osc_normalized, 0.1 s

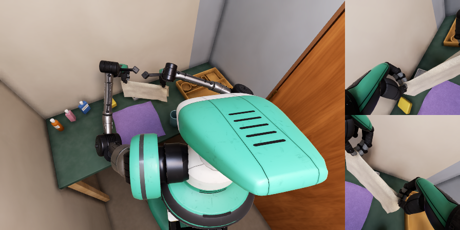R 504 113 220, 0 1 -100, 100 2 0, 0, tips 16 42 122, 24 57 125, 6 56 124, -11 43 56, -22 42 51. L 545 311 220, 0 0 -100, -99 12 0, 1, tips 17 -42 122, 24 -59 125, 5 -58 124, -10 -43 56, -22 -42 51. Base. Camera -127 162 940, 52 -9 -85, -10 -99 4

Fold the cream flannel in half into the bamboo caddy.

[0.000, 0.000, 0.000, 0.000, 0.000, 0.000, 1.00, 0.000, 0.000, 0.000, 0.000, 0.000, 0.000, 0.000, 0.000, 0.000, 0.000, 0.000, 0.000, 0.000, 0.000, 0.000, 0.000, 0.000, 0.000, 0.000, 0.000, 0.000, 1.00, 0.000, 0.000, 0.000, 0.000, 0.000, 0.000, 0.000, 0.000, 0.000, 0.000, 0.000, 0.000, 0.000, 0.000, 0.000, 0.000, -0.014, -0.024]
